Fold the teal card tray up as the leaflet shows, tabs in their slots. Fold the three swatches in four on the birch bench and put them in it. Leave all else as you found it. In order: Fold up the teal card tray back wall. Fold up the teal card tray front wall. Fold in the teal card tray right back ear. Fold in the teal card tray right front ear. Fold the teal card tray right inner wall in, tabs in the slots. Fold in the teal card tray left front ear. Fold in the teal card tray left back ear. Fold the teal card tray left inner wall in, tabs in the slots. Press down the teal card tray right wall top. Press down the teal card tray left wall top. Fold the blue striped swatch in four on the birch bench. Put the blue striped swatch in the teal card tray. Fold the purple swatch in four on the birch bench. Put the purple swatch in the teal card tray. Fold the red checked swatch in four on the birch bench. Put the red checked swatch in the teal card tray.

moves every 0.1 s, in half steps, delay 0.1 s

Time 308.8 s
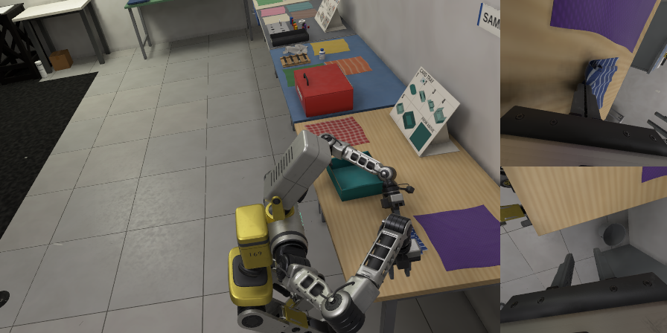C537 R576767439509600500600491502036e523727387 L603802518506569428505428431002e547753606

L499486504516500502500
L501476506524500502500
L499472504529500502500
L499468502532500502500
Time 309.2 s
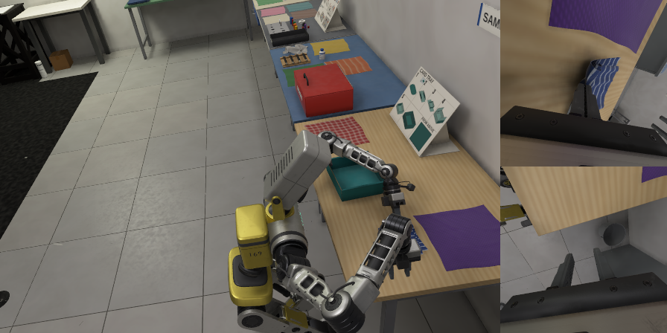C537 R576767439509600500600491502036e523727387 L603798519505579438506438422001e548744601

L501466498534500502500
L502466494534500502500
L500466490532500502500
L500470487532500502500
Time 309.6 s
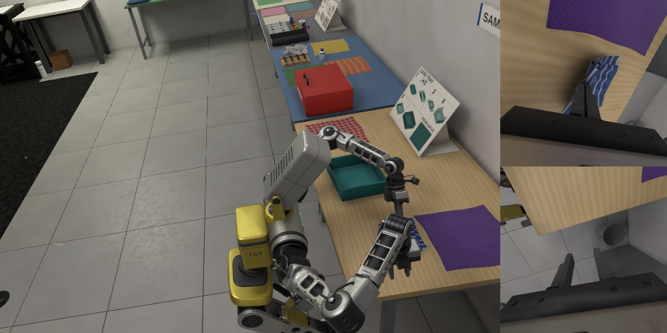C537 R576767439509600500600491502036e523727387 L603791519503591460507459409001e551733591

L501472486532500502500
L501476486529500502500
L500482490524500502500
L499492494
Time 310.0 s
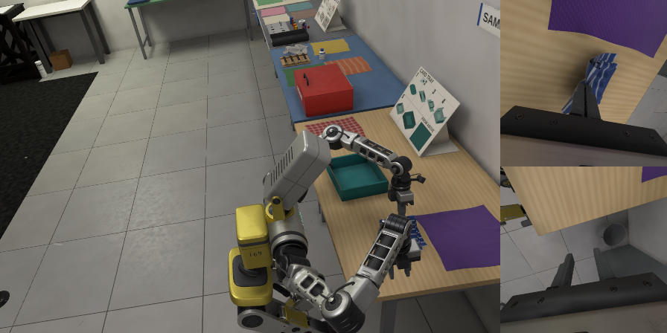C537 R576767439509600500600491502036e523727387 L603785516502598481507481402001e553726578

L500496497504500501500
L500500500
L500500500
hold
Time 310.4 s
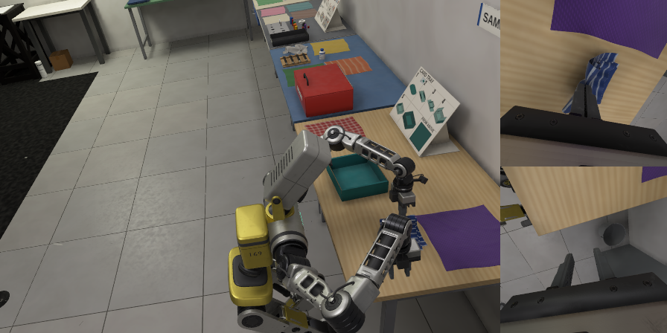C537 R576767439509600500600491503036e523727387 L603784515501599485508485401001e553726576

hold
L501492498506500499500
L501482496512500502500e497484472
L499468494514500501500e494476462
L498456496514500501500
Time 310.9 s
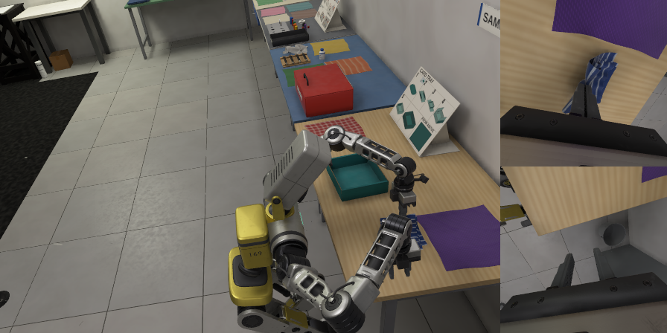C537 R576767439509600500600491502036e523727387 L603781515500600490508490401001e553723571

L500450500514500501500
L500448503513500500500
L500448510
L499448517503500500500
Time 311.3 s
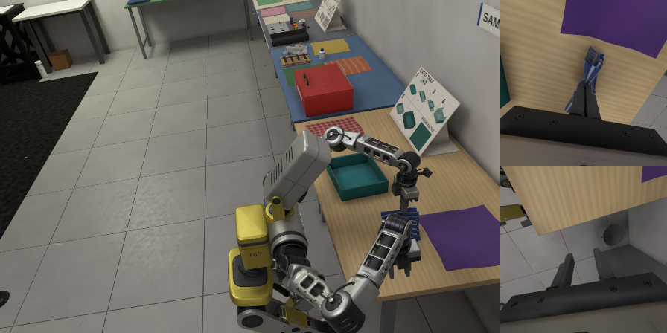C537 R576767439509600500600491502036e523727387 L603770515500600500508500400001e551718566

L499448527
L498448534
L498450542
L497454546
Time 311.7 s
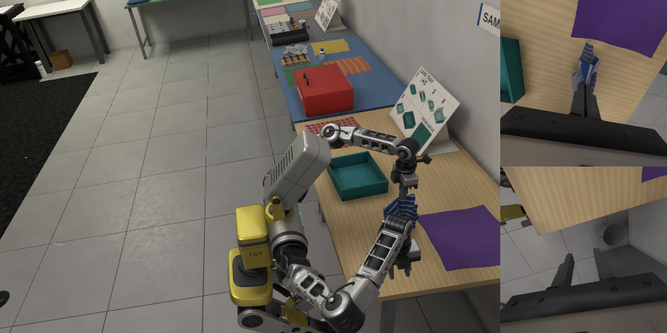C537 R576767439509600500600491503036e523727387 L603759521500600500508500400001e548715569

L496464543
L498476534
L499488520
hold
